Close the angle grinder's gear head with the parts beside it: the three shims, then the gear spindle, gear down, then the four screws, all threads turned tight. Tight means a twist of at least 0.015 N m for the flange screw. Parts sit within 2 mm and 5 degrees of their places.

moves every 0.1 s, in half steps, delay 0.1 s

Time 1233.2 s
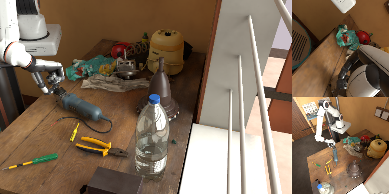C535 R402672505528596493527500596000t524556655i526577657m509563591r486558581l469559573e364532542

hold
hold
Rt501503499i501497499
R500496502500492500500t500499500i500499500m500499500r501499500
R500496500500466500500i500501500
R500498498500440500500t500498500i500502500
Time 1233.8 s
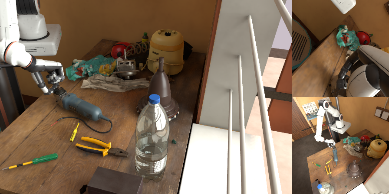C535 R402672505528596494521500598000t524555655i526577657m509564589r486559580l469559573e366533541

R500500498500428500500
R500502498500424502500i500502500m500499507r499500505l500499502
R500502498500426502500m500498510r499499505l501496505
R502500499500430502500m500498510r500498510l500498506
R502500500500456502500m499500507
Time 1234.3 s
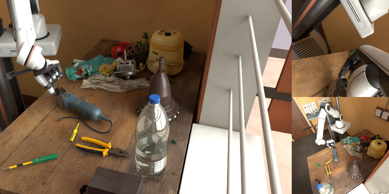C535 R402671505527595513455501589000t524554655i526580657m509561598r486558585l469556576e377539539

Rm499502505r500500506l501500502
R500500502500498502500m500500503r500500503l501500502
Rm500500503l501500502
Rt500503500i500497500r500500501l500499505
R500500502500502500500t500505500i500495500
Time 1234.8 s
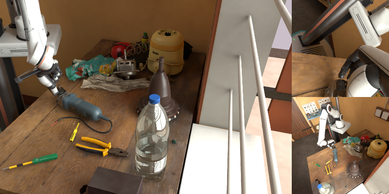C535 R402672505524596516444500583000t524554655i526580657m509561605r486557593l470556581e378539539

R500500502500508500500t500505500i500495500
R499498504500534500500t500500499i500499499
R499498506500560500500t501502498i501496497m500500498r500500498l501500498
R499498506500572500500t501504497i501495496m500500495r500500496l501501496
R499498504500574500500t501505497i501495497r500500496
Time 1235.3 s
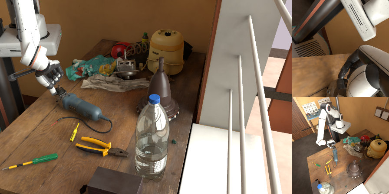C535 R402672505527596508472500596000t525556655i526578657m509562604r486557592l470555583e372537539

R499498506500576498500t501506497i501494497m500500495r500500496l501501496
R499498506499572498500m500500496r500500496l501501497
R499496504499544498500m500500496r500500496l501501497
R500496502500514498500m500500496r499501496l500501497
R500498502m500500496r499501496l500501497
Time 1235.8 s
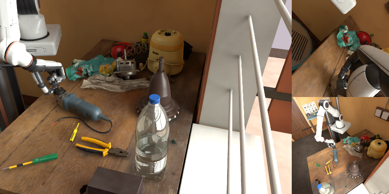C535 R402672505527596492527500596000t524556655i526577657m509562596r486557586l470557577e364532542

Rt500505498i500496498m500500496r500501496l500501497
Rt500503499i500498499r500501498
R500498502500498500500t500501500i500499500m500500501r500500501l500500501
R500498502500490500500t500499500i500501500m500500503r500499502l500499502
R500498502498466500500t500498500
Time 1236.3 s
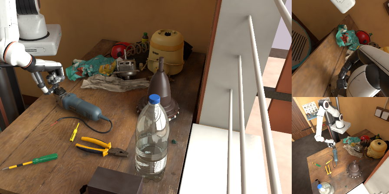C535 R402672505528596493526499597000t524556655i526578657m509562593r486558583l469558575e365532542

R500500500498440500500t500497500i500502500r500500501
R502500499500426500500m500500503r500500504l500500502
R501500496501422502500m500498505r500500506l500500504
R500500498500424502500m500498506r500500506l500500504
R502500499500430502500m500499505r499501505
